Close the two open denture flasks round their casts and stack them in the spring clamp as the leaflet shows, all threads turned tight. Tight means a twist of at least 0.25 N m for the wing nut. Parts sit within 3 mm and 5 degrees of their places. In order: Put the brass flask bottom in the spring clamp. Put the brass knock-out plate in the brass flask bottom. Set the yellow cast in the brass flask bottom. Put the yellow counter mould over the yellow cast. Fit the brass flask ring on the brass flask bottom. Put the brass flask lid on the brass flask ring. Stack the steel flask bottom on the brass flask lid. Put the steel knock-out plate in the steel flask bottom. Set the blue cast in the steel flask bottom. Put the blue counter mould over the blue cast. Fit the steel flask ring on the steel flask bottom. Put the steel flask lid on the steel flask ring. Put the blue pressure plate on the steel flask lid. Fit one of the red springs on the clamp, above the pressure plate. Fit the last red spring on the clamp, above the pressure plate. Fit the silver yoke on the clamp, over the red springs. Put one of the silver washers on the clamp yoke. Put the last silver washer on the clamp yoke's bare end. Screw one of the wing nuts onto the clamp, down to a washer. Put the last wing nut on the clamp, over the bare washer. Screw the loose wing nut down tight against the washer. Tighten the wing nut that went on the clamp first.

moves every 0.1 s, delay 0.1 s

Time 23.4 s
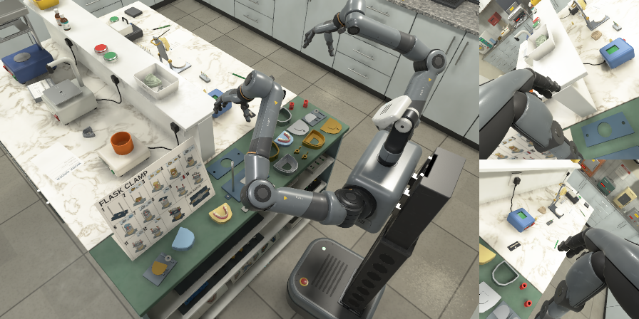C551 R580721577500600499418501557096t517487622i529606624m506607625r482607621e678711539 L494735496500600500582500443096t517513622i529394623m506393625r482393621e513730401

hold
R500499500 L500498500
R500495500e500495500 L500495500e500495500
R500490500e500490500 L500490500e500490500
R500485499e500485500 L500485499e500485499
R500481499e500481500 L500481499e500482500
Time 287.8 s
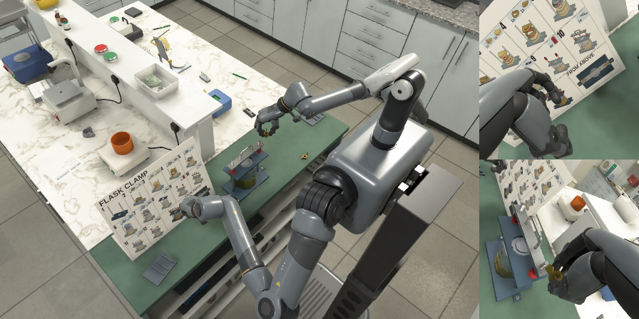C551 R521764492501600500400501502012t516531623i525560624m506560624r486543556e631722519 L459790418499600501571501430019t517479608i526429609m506456575r487460567e524745324

R493501494500498501500
hold
hold
hold
R500501500500499501500
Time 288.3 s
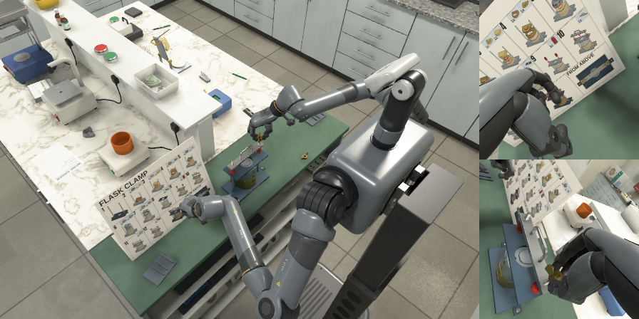C551 R518765490500600500400500499012t516531623i525560624m506560624r486543556e629722519 L459790418499600500571501430019t517479608i526429609m506456575r487460567e524745324

R500504500500498501500
R500505500500498501500
R500505501
R500504500
R500503500
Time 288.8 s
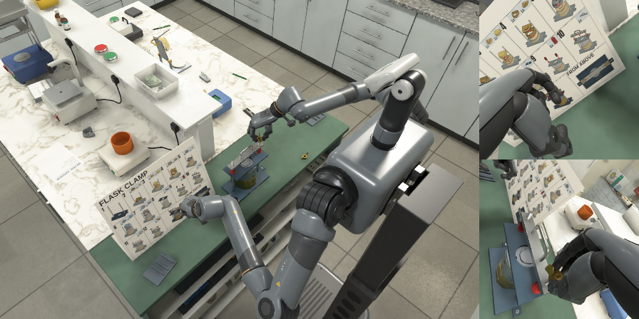C551 R518767490499600500400499497012t516531623i525560624m506560624r486543556e630723518 L459790418499600501571501430019t517479608i526429609m506456575r487460567e524745324

R500503500 L500500500
R500504500
R500505500
R501505500
R501505500
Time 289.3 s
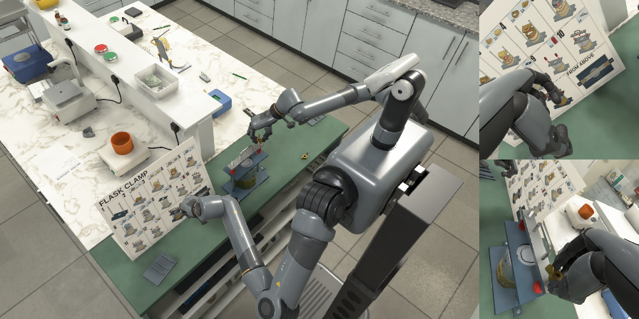C551 R518769490499600500400499497012t516531623i525560624m506560624r486543556e630724518 L459790418499600500571501430019t517479608i526429609m506456575r487460567e524745324

R500505500
R500504500
R500502500
hold
hold
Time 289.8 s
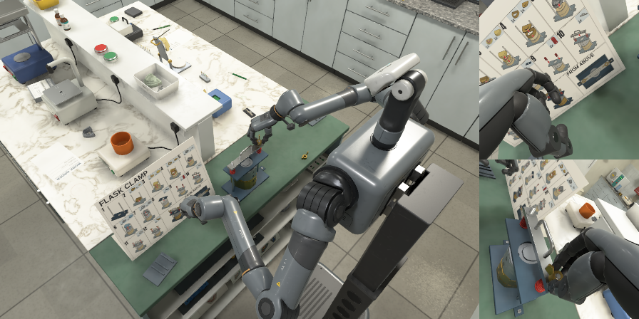C551 R518771490499600500400499497012t516532623i525561624m506560624r486543556e630725518 L459790418499600501571501430019t517479608i526429609m506456575r487460567e524745324

R500500501499501500500t501511497i500494498m500495498
R499499502499502500500t500503499i500498499m500498499
Rt500499500i500501500m500501500
R499499501t500499500i500502500m500502500
R498499501t500499500i500502500m500502500
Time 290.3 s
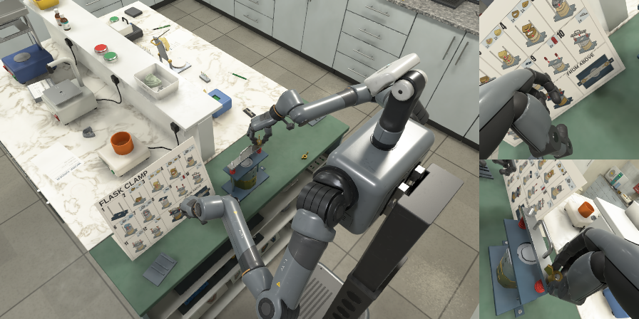C551 R518770490499600499400499498016t516529624i525562624m506561624r486543556e630725518 L459790418499600501571501430019t517479608i526429609m506456575r487460567e524745324

R496499501t500498500i500503500m500503500
R493499500t500495499i501506500m500507500r500499502
R491499499t500489499i501511500m500512500r500498506
R489499498t501484499i501515500m500516500r500497506
R489499497t501480498i502518500m500518500r500498507
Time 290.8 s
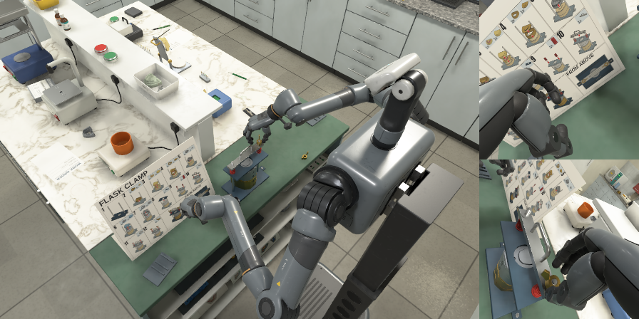C551 R514770490499600500400499498042t516515623i526573624m506573624r487541561e626726517 L460790418499600500571501430019t517479608i526429609m506456575r487460567e524745324

R489499494t501478498i502518500m500518500r500499505
R488499490t501478498i502518500m500518500r500500504
R486499488t500492500
R484500489t500500501
R481500495t500505502
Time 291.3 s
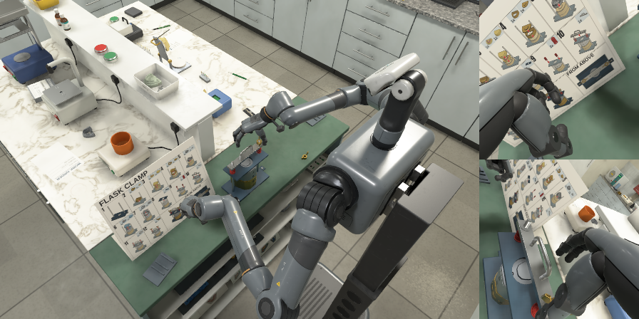C551 R507770485499600500400499498087t517493622i528596625m506596624r487540566e618728516 L459790418499600500571501430019t517479608i526429609m506456575r487460567e524745324

R480500502
R483500509t500505501
R487499516t500507501e491493502
R494499520
R502500521t498505501
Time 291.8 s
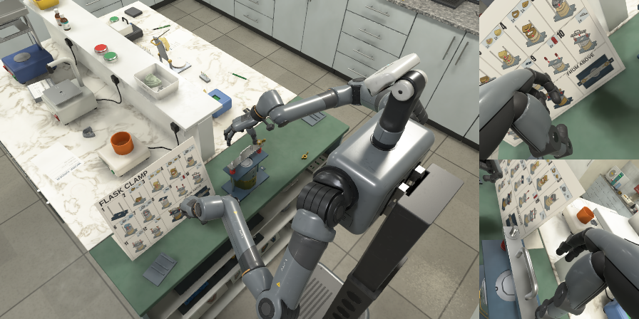C551 R499769490499600500400499498083t519497623i528596625m506597624r487540566e612726516 L459790418499600501571501430019t517479608i526429609m506456575r487460567e524745324

R511501519t497503501
R517501515t496501500
R520501506t496499500
R521500498t497496499
R518501490t498495499
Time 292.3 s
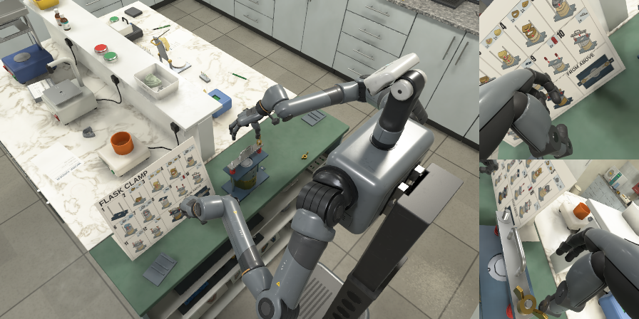C551 R507770495499600500400499498078t515503625i528596625m506597624r487540566e620725518 L459790418499600500571501430019t517479608i526429609m506456575r487460567e524745324

R513501484t499493499
R505500480500500499500t501493499
R498500479t502494499
R489500481t503496499
R483500486t504498500
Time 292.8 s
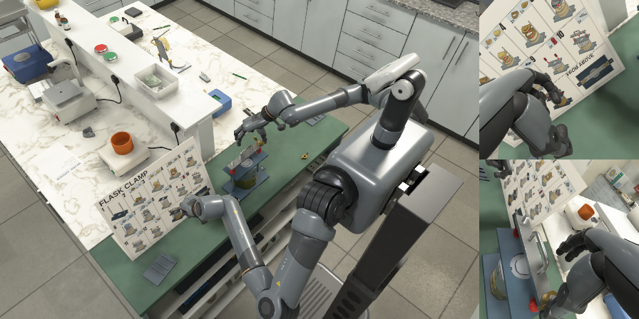C551 R509770487499600500400499498087t513493623i528596625m506597624r487540566e619727516 L460790418499600500571501430019t517479608i526429609m506456575r487460567e524745324

R480499494t505501500
R479499502
R482500511t503505501
R488500517t501506501
R496500521t499506501
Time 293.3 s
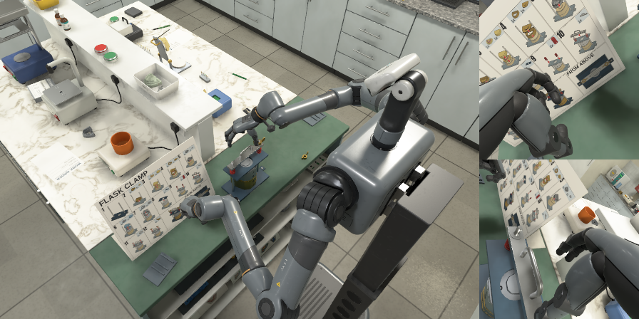C551 R500770489500600500400500498087t520493623i528596625m506597624r487540566e612727515 L459790418499600501571501430019t517479608i526429609m506456575r487460567e524745324

R504500522t498506501
R512501518t496504501e515493506
R518501513
R521501504t496498500
R521501496t496496499
